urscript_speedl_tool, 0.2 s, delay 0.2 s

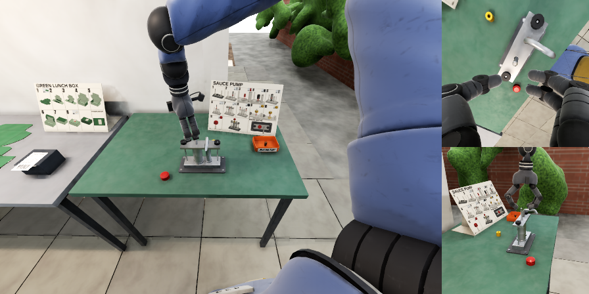R -135 396 523, 1 100 7, 43 6 -90, 45, tips 0 -36 162, 15 31 161, -15 31 160. Camera 609, 0 67 74, 100 0 0

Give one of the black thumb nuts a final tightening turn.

speedl(in_tool([-0.031, -0.061, 0.099, -0.11, -0.08, -0.59]), a=5)
rq_move(185)
set_thumb([0.000, 0.001, -0.032])
set_index([0.000, 0.022, 0.008])
set_middle([0.000, 0.022, 0.008])
